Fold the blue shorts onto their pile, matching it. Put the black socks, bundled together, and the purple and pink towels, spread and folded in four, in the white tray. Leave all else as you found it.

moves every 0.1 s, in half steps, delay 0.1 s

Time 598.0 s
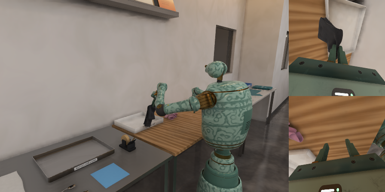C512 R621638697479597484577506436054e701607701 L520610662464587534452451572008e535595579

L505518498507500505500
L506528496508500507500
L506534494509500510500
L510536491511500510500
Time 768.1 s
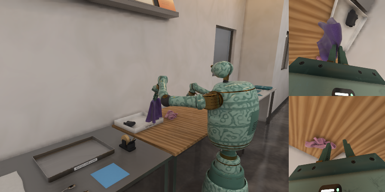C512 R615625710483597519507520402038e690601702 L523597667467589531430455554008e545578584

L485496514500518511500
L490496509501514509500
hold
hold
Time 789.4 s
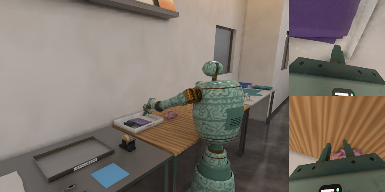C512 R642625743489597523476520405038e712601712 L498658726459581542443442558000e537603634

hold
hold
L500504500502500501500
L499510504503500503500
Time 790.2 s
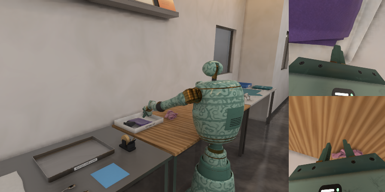C512 R642625743489597523476520405038e712601712 L497662729457578545445438556000e539605636

L497516508503500503500
L499510504503500503500
hold
hold
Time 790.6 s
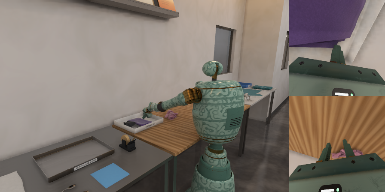C512 R642625743489597523476520405038e712601712 L496666730455576547447435555000e541605637

hold
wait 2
L500500500
L500502500
L500502500
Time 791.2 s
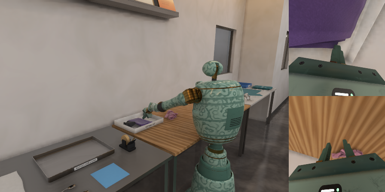C512 R642625743489597523476520405038e712601712 L496666730455576547447435555000e542605637

L501502498
hold
L501502498
L500502500
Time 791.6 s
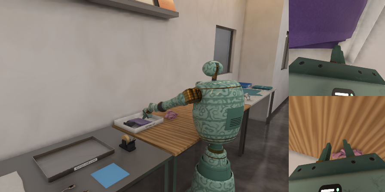C512 R642625743489597523476520405038e712601712 L496666730455576547447435555000e542606638

L500502500
hold
L498502499500498500500
L497502501
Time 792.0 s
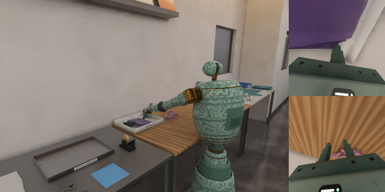C512 R642625743489597523476520405038e712601712 L496667730455576547447435555000e542605638

L494500504499496502500
L491500507499496502500
L489500507499496502500
L489500507501494503500
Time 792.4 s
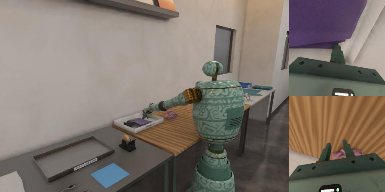C512 R642625743489597523476520405038e712601712 L495667731453576545446435553000e546603643

L489500507501494504500
hold
L498500499
L499500497500498500500
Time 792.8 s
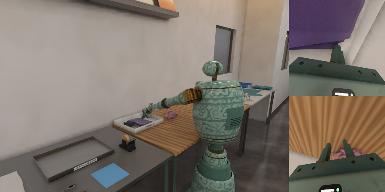C512 R642625743489597523476520405038e712601712 L493667732450575544446434552000e551600648

hold
hold
L500482500
L503464499501500498510
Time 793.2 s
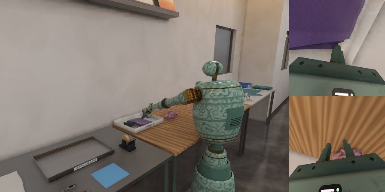C512 R642625743489597523476520405038e712601712 L493666732450575543446434551000e549601646

L508448490499500496507
L517438483496500492500
L530434476497502490507
L538438471495502490513
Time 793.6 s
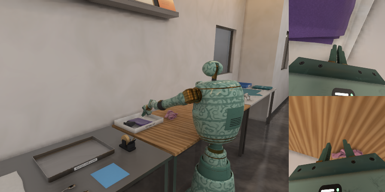C512 R642625743489597523476520405038e712601712 L496655730453577542443436552004e538603636

L545442463494500487500
L552442461496500488506
L551442463496500488500e474492472
L550444467492498487505
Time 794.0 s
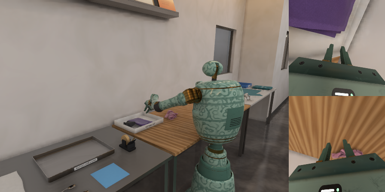C512 R642625743489597523476520405038e712601712 L506642722460582540438443554023e531603627

L549444469490496486500
L550446471490494486505
L552444474490494486500
L553444476490494486505
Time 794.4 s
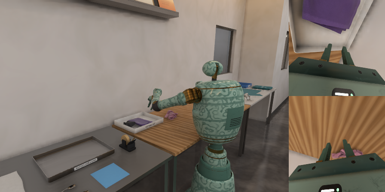C512 R642625743489597523476520405038e712601712 L517629715467588534431453555033e529599627

L555446477490494486500
L556446479490494486500
L545458486491494488500
L533472490494496492500
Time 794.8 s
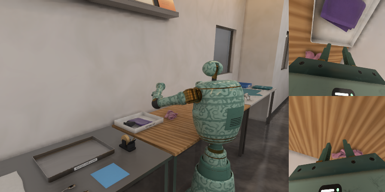C512 R642625743489597523476520405038e712601712 L528618711474593527425463555038e529593631

L518486496
hold
L501500498
hold
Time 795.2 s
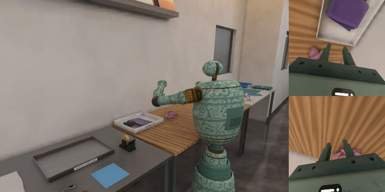C512 R642625743489597523476520405038e712601712 L532615710476594525423466554038e529592631

hold
L498498495 B500499499
L491498488500498500500 B501499496
L487500483500496500500 B501498493
L480500478500496500500 B501496490
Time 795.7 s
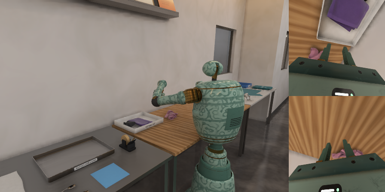C512 R644625743489597523476520405038e713601712 L531615710476594525423466554038e528592631

L476498472500496500500 B502495488
L473498467498494499500 B502495486
L466500463498492499500 B502494484
L463500455500492500500 B503493482
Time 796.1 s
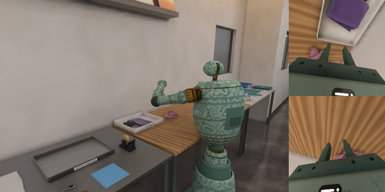C512 R651625745490597524472520406038e720601711 L531616710476594524423467554038e526591632

L462498453500492500500 B503492481
L458498451500492500500 B503492479
L457498449500492500500 B503492478
L454500445500490500500 B503492477
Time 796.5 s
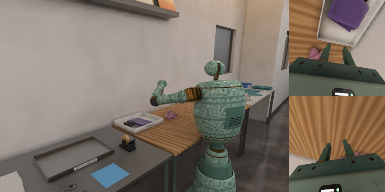C512 R662625747492597524466520408038e729601709 L531615709476594525423466554038e525590632

L455500446498490499500e478500448 B503492478
L455500446498492499500 B504491478
L457500449500492500500 B504491478
L458500451500492500500 B503492479
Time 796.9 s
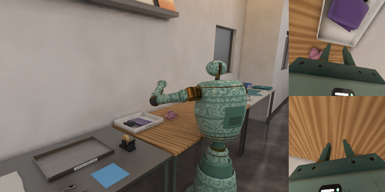C512 R675625749493597525460520411038e740601706 L531615709477594525423467554038e524590631

L460498452500492500500 B502493480
L463498455500492500500 B503493481
L465498460498492499500 B503493483
L471502467498494499500 B502494485
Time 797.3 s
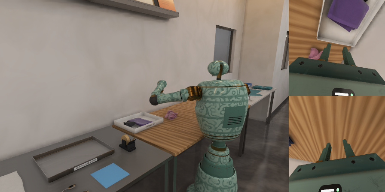C512 R687625750495597525454520413038e748601703 L531615709477594525423466554038e524587631

L475500470500494500500 B502495487
L478498473 B502496490
L483500481500498500500 B501497493
L489500488500498500500 B500498495
